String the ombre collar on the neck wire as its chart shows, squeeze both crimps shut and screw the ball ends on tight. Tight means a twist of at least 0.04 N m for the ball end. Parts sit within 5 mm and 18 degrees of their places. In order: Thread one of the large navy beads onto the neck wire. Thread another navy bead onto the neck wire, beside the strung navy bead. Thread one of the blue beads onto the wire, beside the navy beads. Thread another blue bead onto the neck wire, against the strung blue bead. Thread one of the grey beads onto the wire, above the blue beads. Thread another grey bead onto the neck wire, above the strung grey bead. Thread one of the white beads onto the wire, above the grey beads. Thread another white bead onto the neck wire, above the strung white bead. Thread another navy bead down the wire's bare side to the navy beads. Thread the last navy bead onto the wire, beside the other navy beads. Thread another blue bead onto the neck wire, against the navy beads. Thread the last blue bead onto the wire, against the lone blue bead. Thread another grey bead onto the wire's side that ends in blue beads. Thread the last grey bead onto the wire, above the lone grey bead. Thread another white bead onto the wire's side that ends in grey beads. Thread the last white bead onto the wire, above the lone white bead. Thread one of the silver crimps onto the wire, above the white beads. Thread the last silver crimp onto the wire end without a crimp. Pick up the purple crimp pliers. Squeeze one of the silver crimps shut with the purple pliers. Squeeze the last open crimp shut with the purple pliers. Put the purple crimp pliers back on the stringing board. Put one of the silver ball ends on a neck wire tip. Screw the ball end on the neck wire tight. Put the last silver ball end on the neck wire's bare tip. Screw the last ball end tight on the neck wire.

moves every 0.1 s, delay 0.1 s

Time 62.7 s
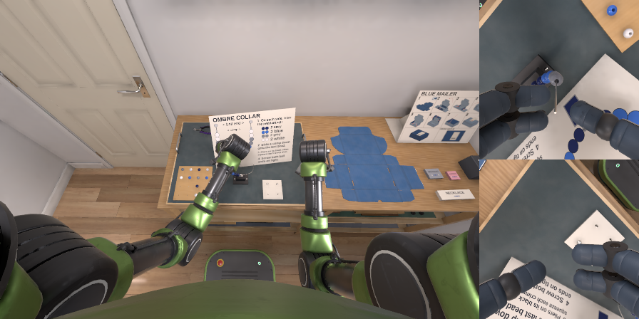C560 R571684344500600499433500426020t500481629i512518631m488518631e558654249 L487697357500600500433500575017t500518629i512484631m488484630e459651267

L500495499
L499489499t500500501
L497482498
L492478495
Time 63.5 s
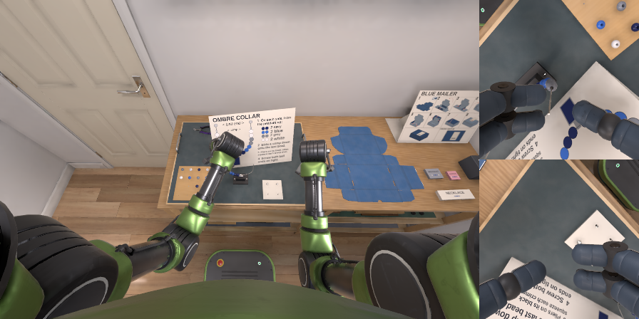C560 R571684344500600499433499426020t500481629i512518631m488518631e557654249 L480690353500600500434500575020t500519630i512482631m488482630e456652264

L456521474
L457527475
L459532476
L461535477
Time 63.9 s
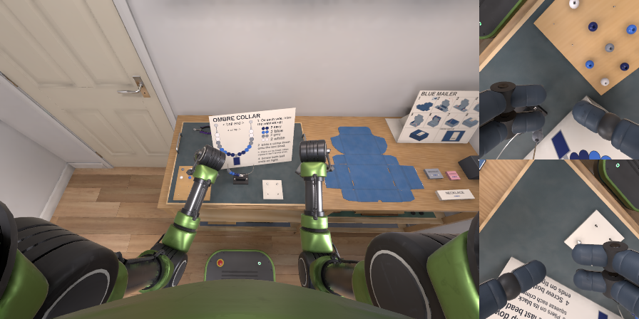C560 R571684344500600499433500426020t500481629i512518631m488518631e558654249 L464698344500600500434500575020t500519630i512482631m488482630e450654251

L465538479
L467541480
L472543483
L477544485
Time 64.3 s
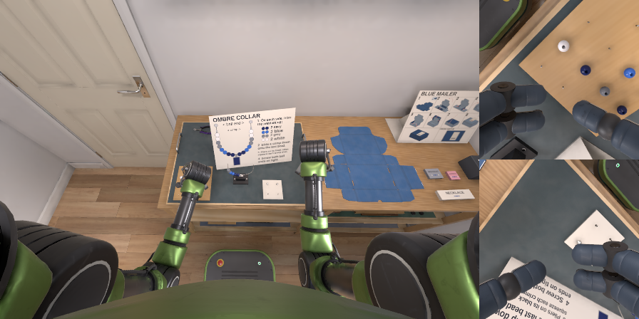C560 R571684344500600499433500426020t500481629i512518631m488518631e558654249 L452712337500600500433500575020t500519630i512482631m488482630e446654240

L484541490
L490535493
L495523496
hold
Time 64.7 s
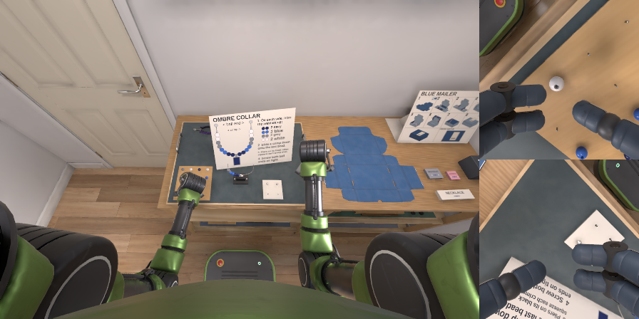C560 R571684344500600499433500426020t500481629i512518631m488518631e558654249 L446726334500600500433500575020t500519630i512482631m488482630e446654236

hold
hold
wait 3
L501499500
hold
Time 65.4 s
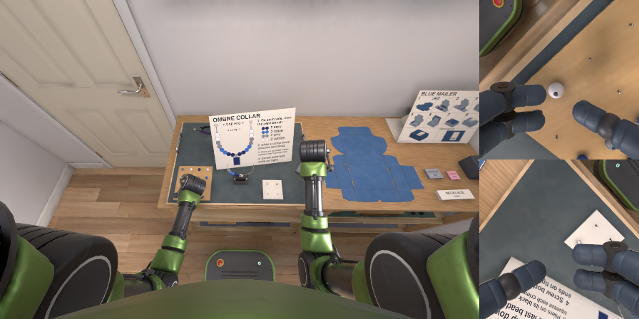C560 R571684344500600499433500426020t500481629i512518631m488518631e558654249 L446728333500600500433500575020t500519630i512482631m488482630e446654236

hold
hold
L500507499
L500514499
L500520499
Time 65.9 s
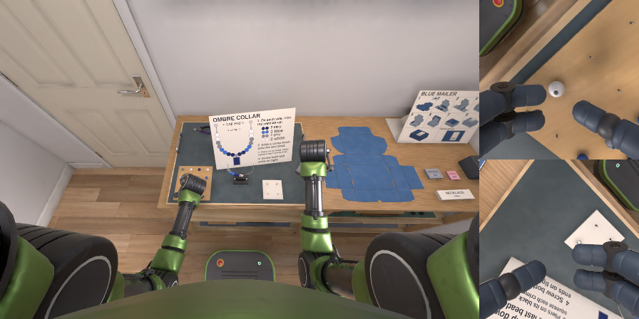C560 R571684344500600499433500426020t500481629i512518631m488518631e558654249 L446728333500600500433500575020t500519630i512482631m488482630e446654237

L500521499
L500516499
L500510499
hold
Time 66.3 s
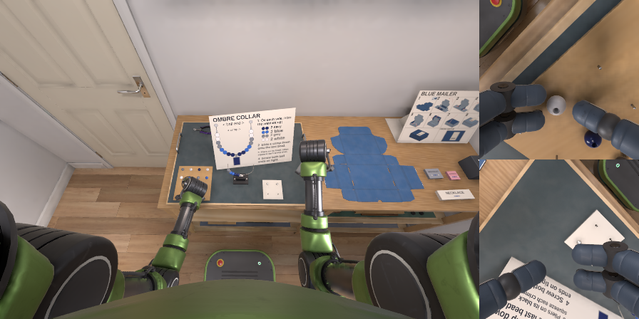C560 R571684344500600499433500426020t500481629i512518631m488518631e558654249 L446736333500600500433500575020t500519630i512482631m488482630e446654238

hold
hold
Lt500496500i500504500m500504500
L500502499i500505500
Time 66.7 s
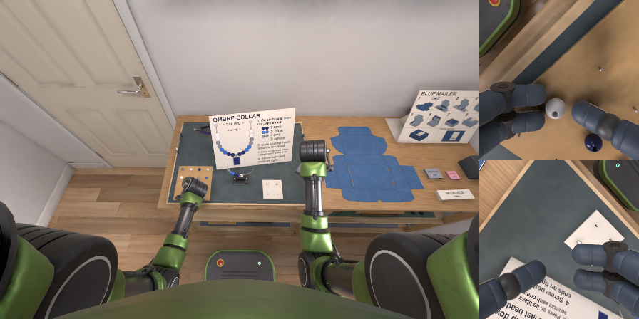C560 R571684344500600499433500426020t500481629i512518631m488518631e558654249 L446736334500600500433499575019t500518629i512482631m488482630e446654239

Lt500496500i500505500m500504500
L500502498t500496501i500505500m500504501
Lt500496501i500505500m500504501
Lt500496501i500505500m500505500
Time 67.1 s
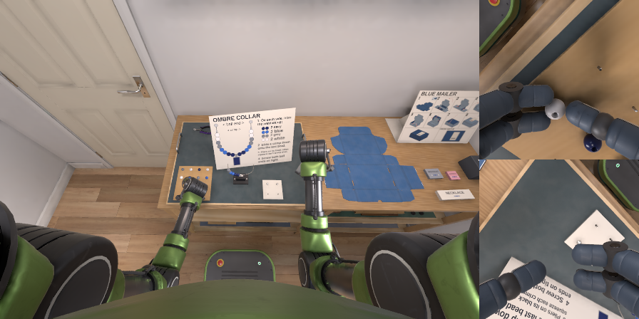C560 R571684344500600499433500426020t500481629i512518631m488518631e558654249 L446736334500600500433499575009t500513629i512488631m488487631e446654239

Lt500501500i500501499m500501499
Lt500499499i500502498m500501498
Lt500497498i500503498m500502498
Lt500495498i500504498m500503498
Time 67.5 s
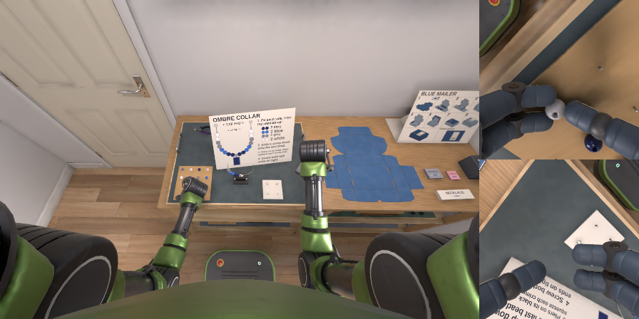C560 R571684344500600499433500426020t500481629i512518631m488518631e558654249 L446736334500600500433499575007t500513628i512489630m488489630e446654239

Lt500496498m500503499
hold
Lt500497499
hold
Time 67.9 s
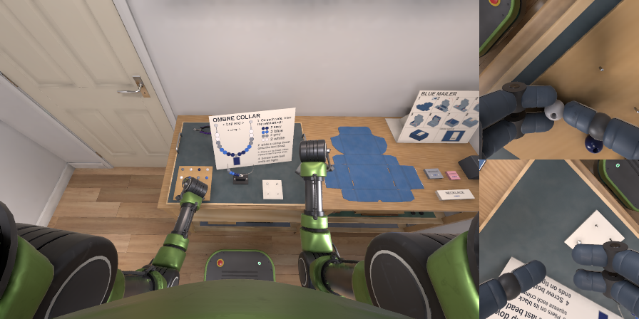C560 R571684344500600499433500426020t500481629i512518631m488518631e558654249 L446737334500600500433500575005t500511628i512490630m488489630e446654239

hold
L500497498
L500492499
L500485499
L500478499
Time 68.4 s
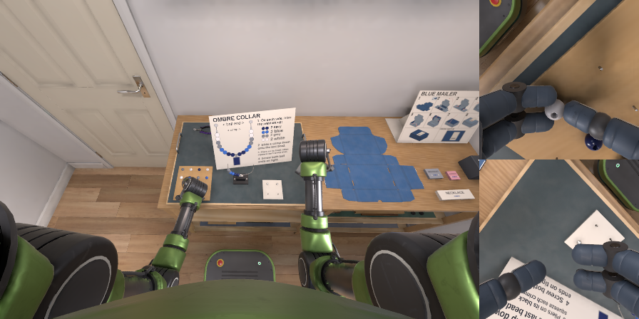C560 R571684344500600499433500426020t500481629i512518631m488518631e558654249 L446735333500600500433500575005t500511628i512489630m488489630e446654238

L503468500
L508459503
L515453507
L522452511
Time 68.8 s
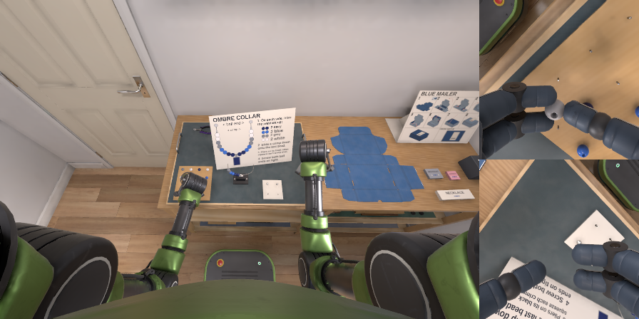C560 R571684344500600499433500426020t500481629i512518631m488518631e558654249 L448723334500600500433499575005t500511628i512489630m488489630e446654236

L529453515
L534455518
L538459520
L540462521
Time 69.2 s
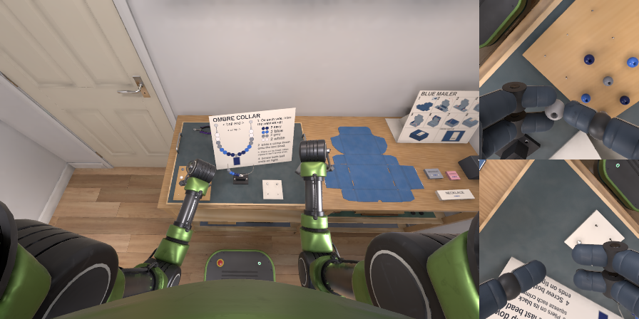C560 R571684344500600499433500426020t500481629i512518631m488518631e558654249 L458706340500600500433499575005t500511628i512489630m488489630e447654242

L542466522
L544469522
L545475523
L545481522
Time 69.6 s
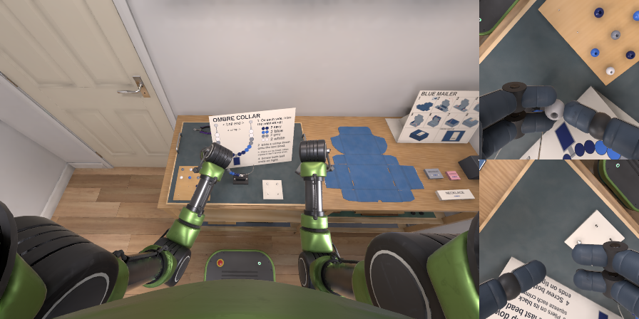C560 R571684344500600499433500426020t500481629i512518631m488518631e558654249 L474694348499600500433499575005t500511628i512489630m488489630e451654255

L539488520
L531494515
L518498509
hold
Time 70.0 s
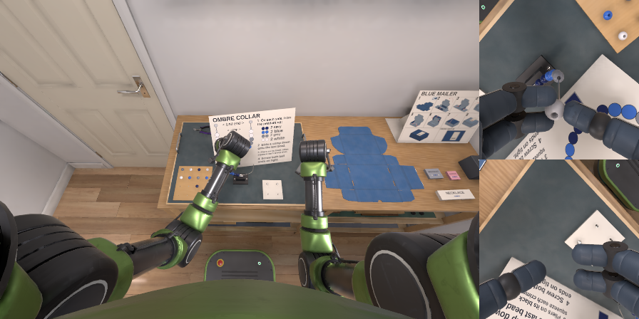C560 R571684344500600499433500426020t500481629i512518631m488518631e557654249 L487690355499600500433500575005t500511628i512489630m488489630e459651266

L501499499500500499500
hold
hold
hold
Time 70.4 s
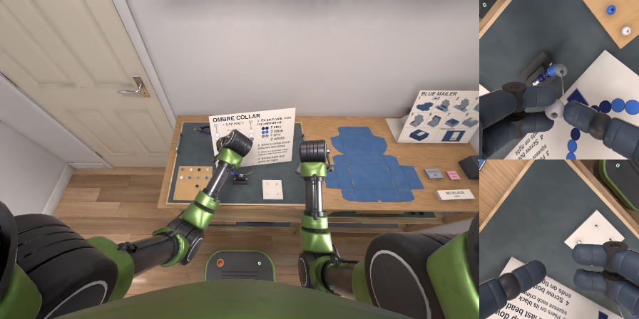C560 R571684344500600499433500426020t500481629i512518631m488518631e558654249 L488690356500600500433500575005t500511628i512489630m488489630e460650268

hold
L497505501
L495509503
L495511502
L497510501
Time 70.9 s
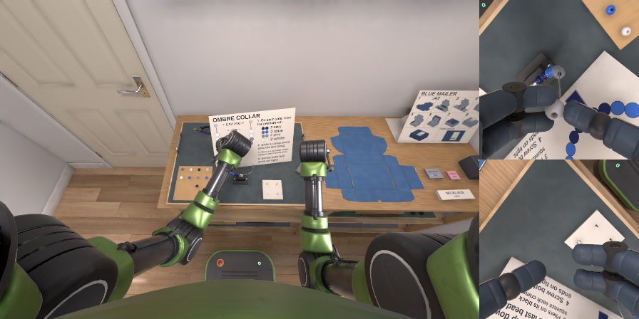C560 R571684344500600499433500426020t500481629i512518631m488518631e557654249 L487692357500600500433500575005t500511628i512489630m488489630e459650268

L498509499
L499507499i500503499m500502500
L500506499t500499500i500501500m500501500
L500504499t500501500i500499500m500499500
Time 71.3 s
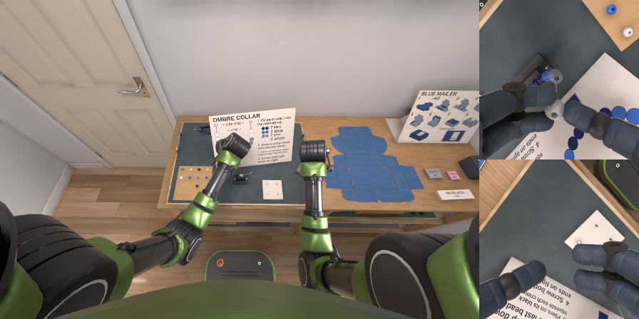C560 R571684344500600499433500426020t500481629i512518631m488518631e558654249 L487696357500600500433500575005t500511628i512489631m488489631e459651268

Lt500502500i500498500m500498500
L499501499t500504499i500497499m500496499
L499500499t500504499i500496499m500496499
Lt500505501i500494500m500495500
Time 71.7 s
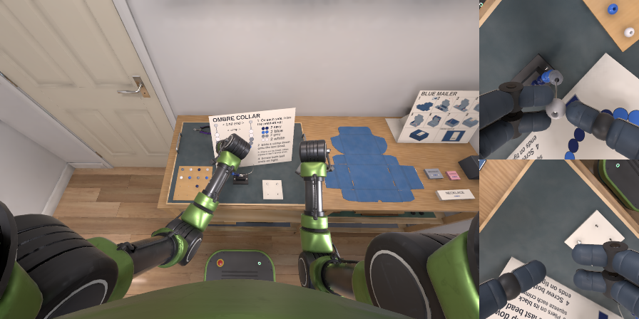C560 R571684344500600499433500426020t500481629i512518631m488518631e557654249 L487697357500600500433500575011t500515628i512487630m488486630e459651267

Li500496500
hold
L500494499i500499500
L499488499
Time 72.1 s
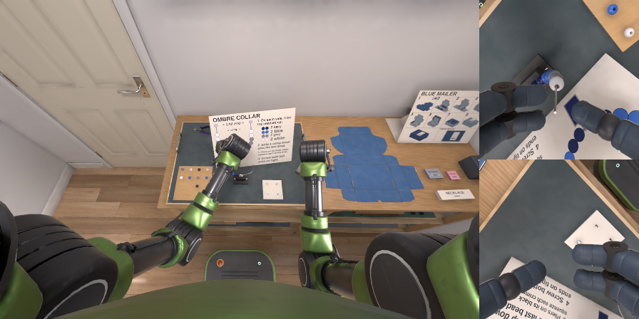C560 R571684344500600499433500426020t500481629i512518631m488518631e558654249 L487697357500600500433500575019t500519629i512482630m488482630e459651267

L495482499
L488479499
L476483500
L465491500
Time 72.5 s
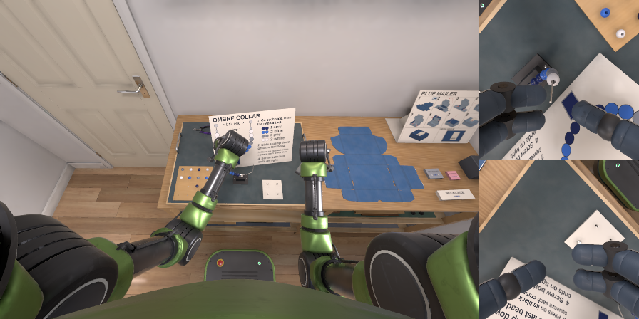C560 R571684344500600499433500426020t500481629i512518631m488518631e557654249 L484691357500600500433500575020t500519629i512482630m488482630e459651267

L454501500
L447509499
L444514500
L445518499
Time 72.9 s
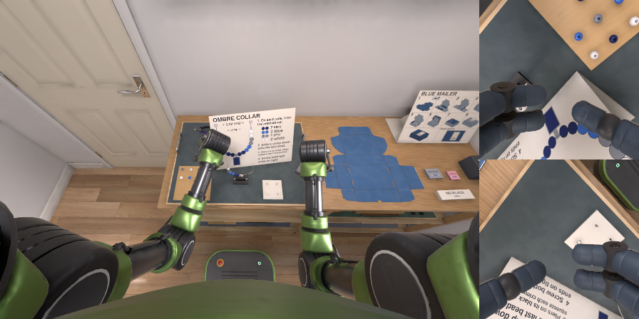C560 R571684344500600499433500426020t500481629i512518631m488518631e558654249 L468691357501600500433501575020t500519629i512482630m488482630e454652264

L446522500
L448526499
L449529500
L451531499
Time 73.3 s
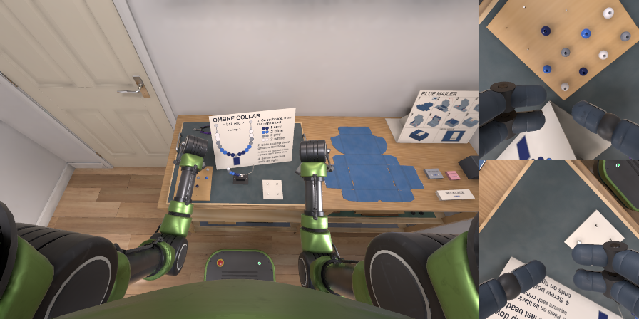C560 R571684344500600499433500426020t500481629i512518631m488518631e558654249 L448700357501600499433501575020t500519629i512482630m488482630e449653260

L454534499
L457537499
L462540499
L468541500
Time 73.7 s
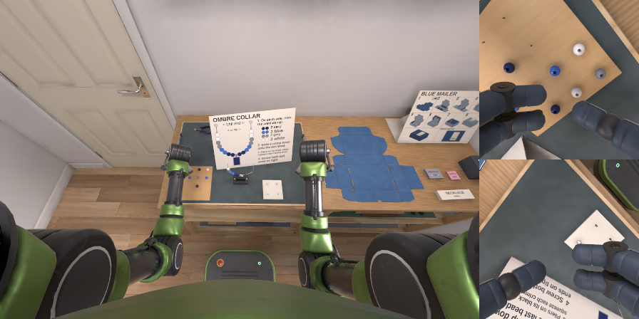C560 R571684344500600499433500426020t500481629i512518631m488518631e558654249 L432713357501600499433501575020t500519629i512482630m488482630e447653258

L477538500
L486532499
L494521498
hold
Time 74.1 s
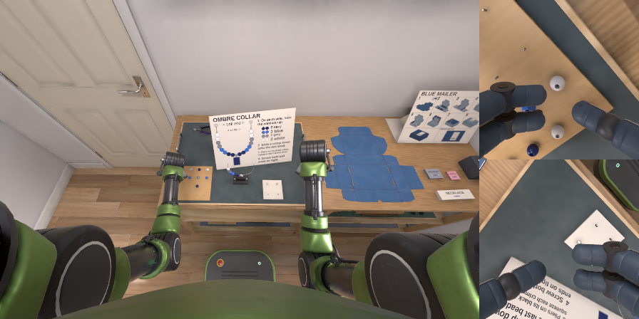C560 R571684344500600499433500426020t500481629i512518631m488518631e558654249 L424726357501600499433501575020t500519629i512482630m488482630e445653260

L500502499
hold
hold
L500506499
L500514499
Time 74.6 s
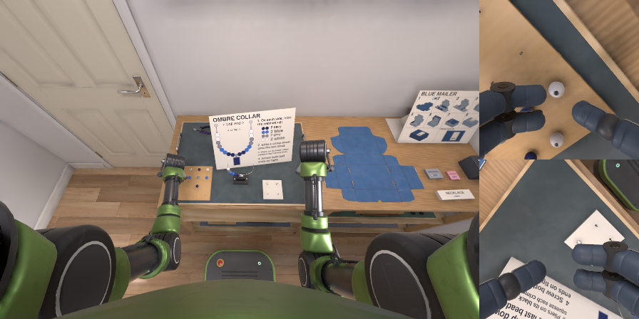C560 R571684344500600499433500426020t500481629i512518631m488518631e558654249 L424728357500600500433500575020t500519629i512482630m488482630e445653260

L500520499
L500520499
L500515499
L500509499
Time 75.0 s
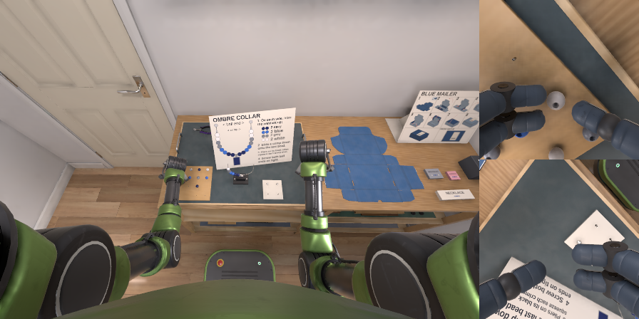C560 R571684344500600499433500426020t500481629i512518631m488518631e558654249 L424734357500600500433500575020t500519629i512482630m488482630e445653262

L500504499
hold
Lt500502501
Lt500497501i500504500m500504500
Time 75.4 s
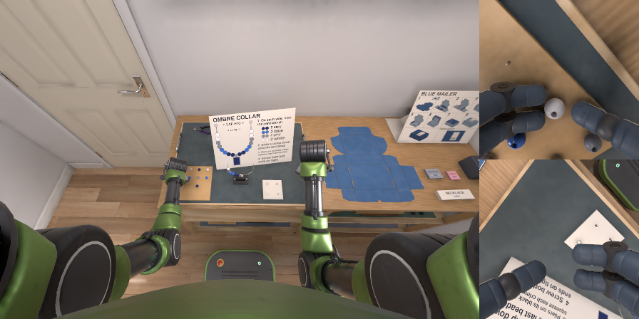C560 R571684344500600499433500426020t500481629i512518631m488518631e558654249 L423736358500600500433500575019t500518629i512482630m488482630e445652263

Lt500496501i500505500m500505500
Lm500505500
Lt500496500i500505500m500505500
L501502497t500496500i500505500m500505500
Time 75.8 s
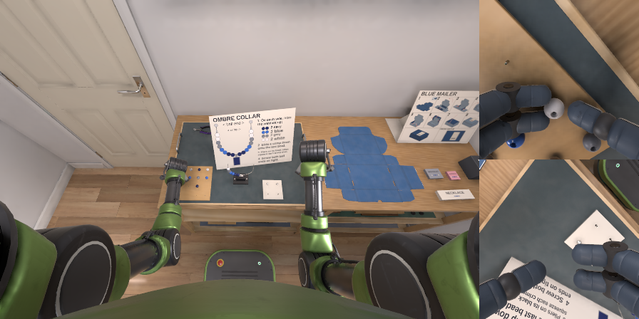C560 R571684344500600499433500426020t500481629i512518631m488518631e558654249 L423736358500600500433500575012t500515629i512486630m488486630e445652263

Lt500496501i500499500m500500501
Lt500501501i500500499m500500499
Lt500499499i500502498m500502498
Lt500498498i500505498m500504498
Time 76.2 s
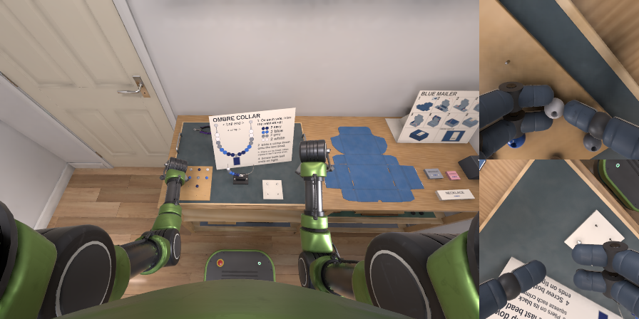C560 R571684344500600499433500426020t500481629i512518631m488518631e558654249 L423736358500600500433500575007t500512629i512487631m488488631e445652263

Lt500496498m500504498
hold
hold
L500497498i500504499
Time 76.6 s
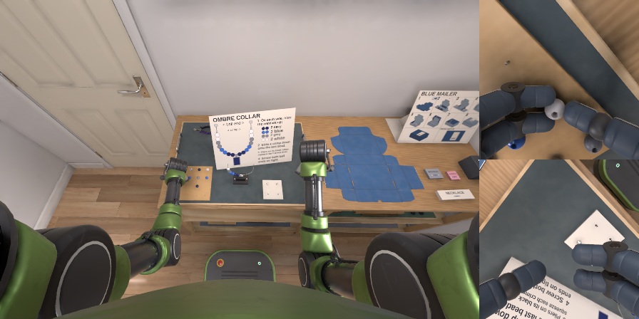C560 R571684344500600499433500426020t500481629i512518631m488518631e558654249 L423737357500600500433500575005t500511628i512489630m488490630e445652263

L500492499
L500485499
L501477499
L506468498
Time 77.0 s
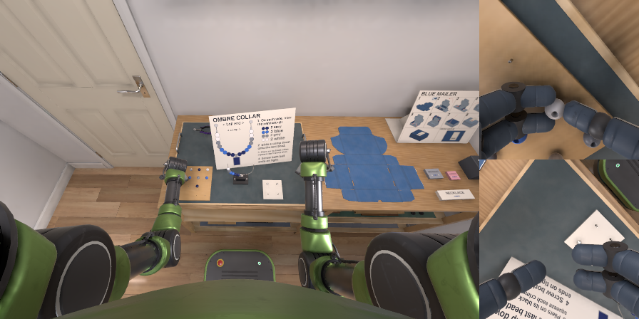C560 R571684344500600499433500426020t500481629i512518631m488518631e558654249 L424734357500600500433500575005t500511628i512489630m488490630e445653262

L512459499
L522454499
L532453498
L541456498
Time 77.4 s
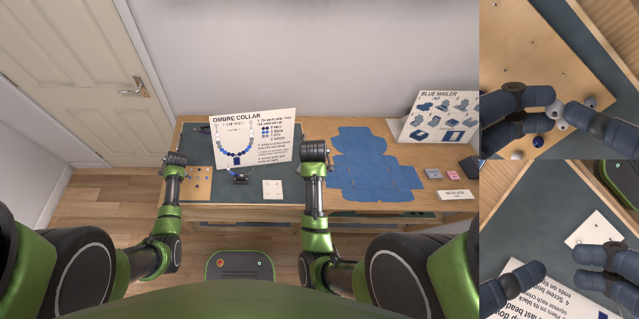C560 R571684344500600499433500426020t500481629i512518631m488518631e558654249 L427721357500600500433500575005t500511628i512489631m488490629e446653258

L546459498
L549463498
L551466498
L553469498t500496498i500505497m500502500
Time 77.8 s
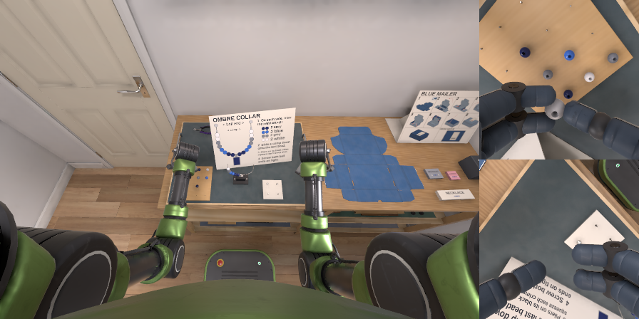C560 R571684344500600499433500426020t500481629i512518631m488518631e558654249 L443706357500600500433500575005t500511628i512489631m488490629e448653257

L555472498
L556475498
L557479498
L557483498
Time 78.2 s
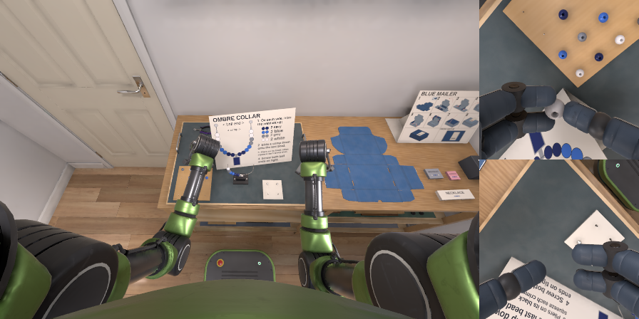C560 R571684344500600499433500426020t500481629i512518631m488518631e558654249 L463695357500600500433500575004t500511628i512489630m488490630e452653261

L555488497
L547493498
L537497498
L522499498
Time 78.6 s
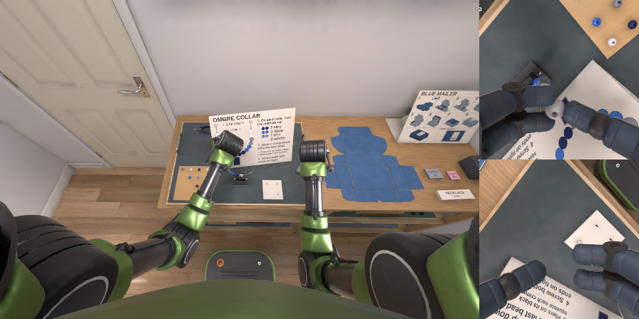C560 R571684344500600499433500426020t500481629i512518631m488518631e557654249 L483691356500600500433500575004t500511628i512489630m488490630e458651266

hold
hold
hold
hold
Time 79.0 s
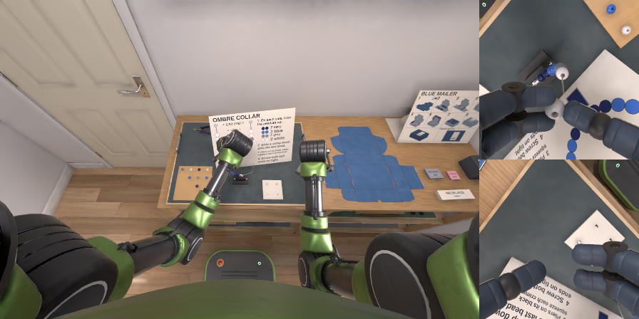C560 R571684344500600499433500426020t500481629i512518631m488518631e557654249 L488690356500600500433500575004t500511628i512489630m488490630e460650268

hold
L499500499
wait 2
L496504501
L493507502
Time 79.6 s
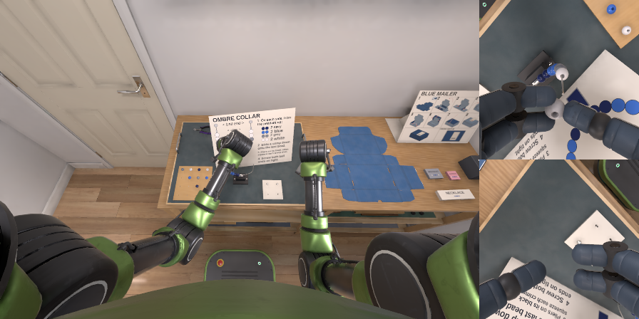C560 R571684344500600499433500426020t500481629i512518631m488518631e557654249 L488691356500600500433500575004t500511628i512489630m488490630e460650268

L494510502
L497509501
L499509499
L499508499t500497499i500503499
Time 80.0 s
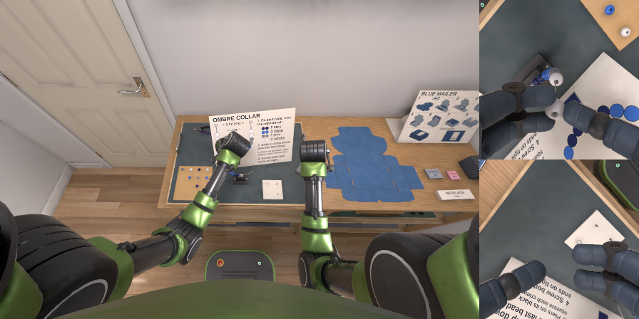C560 R571684344500600499433500426020t500481629i512518631m488518631e558654249 L487694357500600500433500575004t500511628i512489630m488490630e459651268

L499506499t500499500i500501500m500501500
L499504499t500501500i500499500m500499500
Lt500502500i500498500m500498500
Lt500503500i500497500m500496500
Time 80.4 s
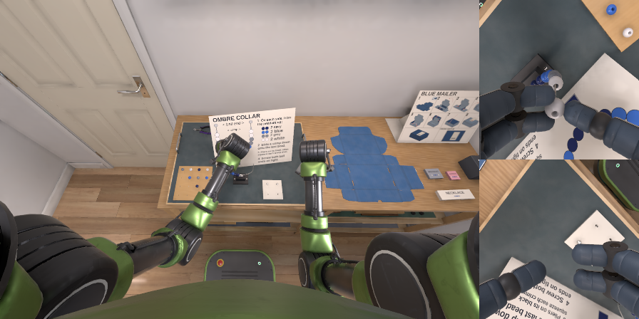C560 R571684344500600499433500426020t500481629i512518631m488518631e557654249 L486696357500600500433500575007t500512629i512488631m488489631e459651268

Lt500504500i500496500m500495500
Lt500505500i500495499m500493499
Li500496500m500495500
Lt500503501
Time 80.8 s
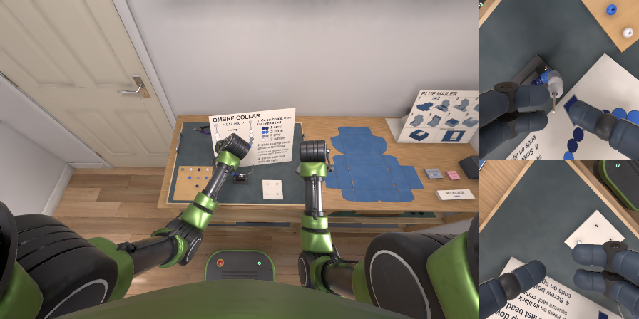C560 R571684344500600499433500426020t500481629i512518631m488518631e558654249 L486697357500600500433500575017t500517629i512483630m488483630e459651267

L500495499
L500489499
L497482498
L492479497
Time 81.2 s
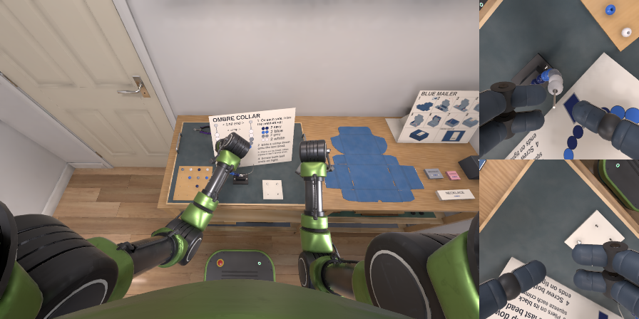C560 R571684344500600499433500426020t500481629i512518631m488518631e557654249 L487694357500600500433500575020t500519629i512482631m488481631e459651268

L481484494
L467494490
L455508487
L449520484
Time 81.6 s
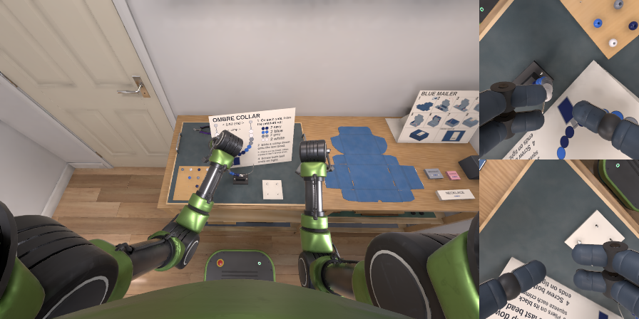C560 R571684344500600499433499426020t500481629i512518631m488518631e557654249 L478690355500600500433500575020t500519629i512482631m488481631e457651265

L448530484
L450537485
L455542486
L459546487
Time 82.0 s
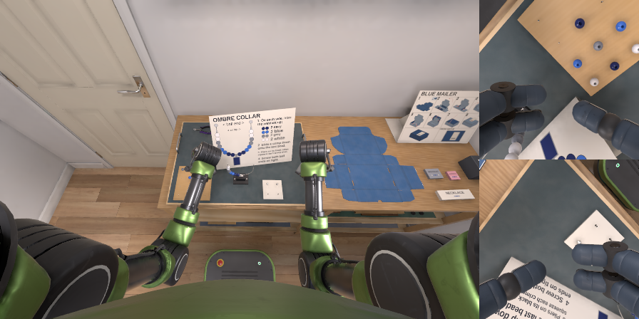C560 R571684344500600499433500426020t500481629i512518631m488518631e558654249 L460701350501600500433501575020t500519629i512482631m488481631e450654255

L465549489
L471550490
L480546493
L488539495
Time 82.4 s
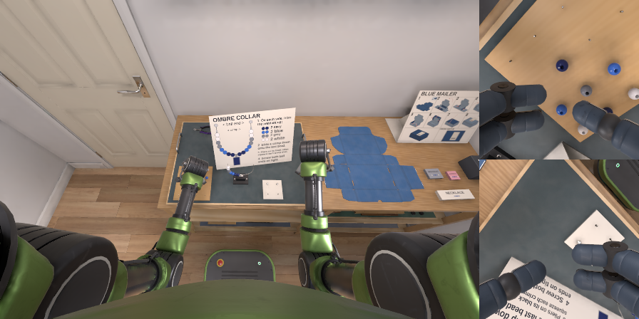C560 R571684344500600499433500426020t500481629i512518631m488518631e558654249 L448719346501600499433501575020t500519629i512482631m488481631e448654248

L494526497
hold
hold
hold
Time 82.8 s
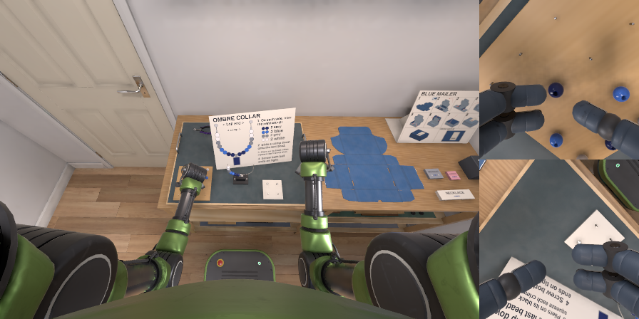C560 R571684344500600499433500426020t500481629i512518631m488518631e558654249 L446728345500600500433500575020t500519629i512482631m488481631e448654248

hold
hold
hold
L501499500
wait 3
L500507499
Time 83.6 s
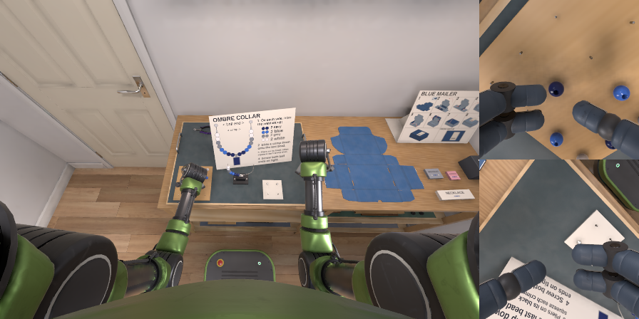C560 R571684344500600499433500426020t500481629i512518631m488518631e558654249 L446728345500600500433500575020t500519629i512482631m488481631e448654248

L500514499
L500520498
L500520499
L500516499
